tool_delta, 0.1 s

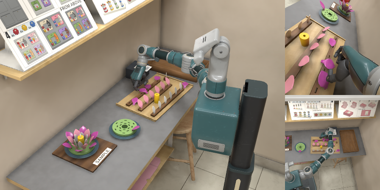R -5 1088 1691, 18 98 1, -61 12 -78, 30, tips 16 16 107, 16 78 108, 6 44 74, -10 40 66, -21 39 60. Base. Camera 1125, 0 56 83, 100 0 0

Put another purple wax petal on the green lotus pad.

R501501512500501496499t500500500i500500499m500500500r500500500l500500499 B500500500
